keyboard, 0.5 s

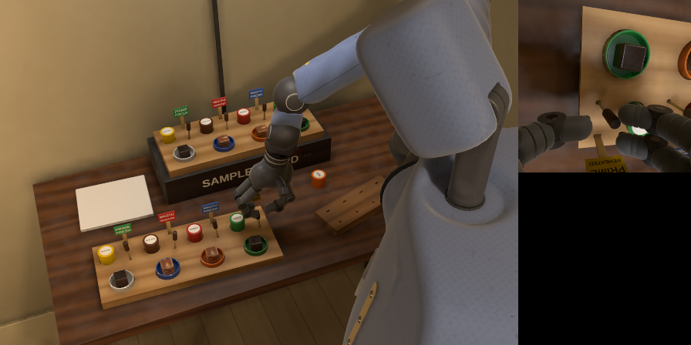R -42 1223 1223, -25 97 -1, -92 -24 -31, 23, tips 0 -23 158, 15 22 160, -15 22 160. Base. Camera 1298, -2 66 75, 100 4 0

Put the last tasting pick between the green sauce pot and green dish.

> r26 l2 z23 thumb 0 -14 3 index 0 14 4 middle 0 15 4
